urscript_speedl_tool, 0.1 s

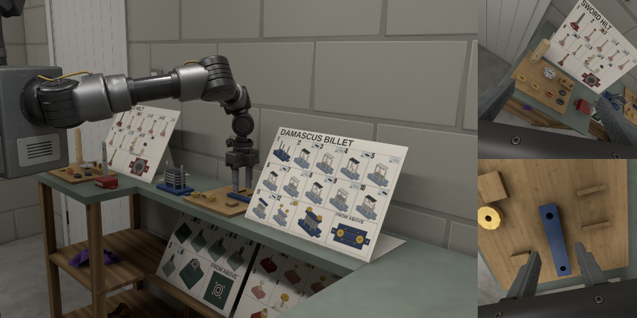R 15 426 1441, 0 100 0, 72 0 69, 46. L -836 131 1723, 60 64 48, 79 -36 -50, 110. Base. Camera 1306, 0 23 97, 100 -1 0

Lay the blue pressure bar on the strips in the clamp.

speedl(in_tool([0.000, 0.000, 0.061, 0.00, 0.00, 0.00]), a=5) # right
rq_move(167) # right
speedl(in_tool([0.000, 0.000, 0.000, 0.00, 0.00, 0.00]), a=5) # left
rq_move(0) # left
set_base([0.000, 0.000, 0.00])
